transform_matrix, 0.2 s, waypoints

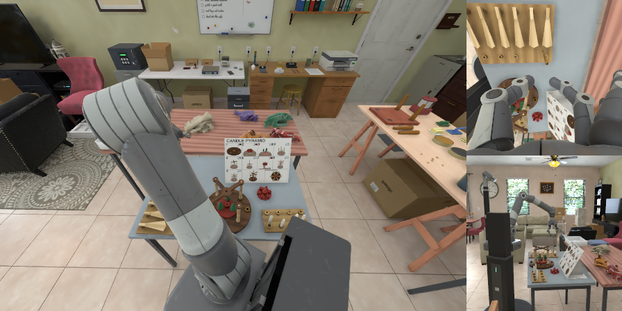R 527 -303 280, 3 -7 -100, 40 -91 7, 28, tips 0 -32 176, 30 125 157, 0 20 178, -30 124 157. Base. Head -61 44. Camera -20 85 863, 35 -62 -70, -87 -49 0
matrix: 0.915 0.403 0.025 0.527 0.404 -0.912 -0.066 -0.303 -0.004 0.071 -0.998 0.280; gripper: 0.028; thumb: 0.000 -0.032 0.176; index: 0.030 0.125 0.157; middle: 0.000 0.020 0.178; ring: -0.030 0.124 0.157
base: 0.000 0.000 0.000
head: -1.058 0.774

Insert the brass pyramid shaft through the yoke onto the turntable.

matrix: 0.914 0.404 0.031 0.548 0.405 -0.912 -0.068 -0.304 0.001 0.075 -0.997 0.259; gripper: 0.020; thumb: 0.000 -0.026 0.175; index: 0.030 0.123 0.158; middle: 0.000 0.014 0.177; ring: -0.030 0.124 0.158
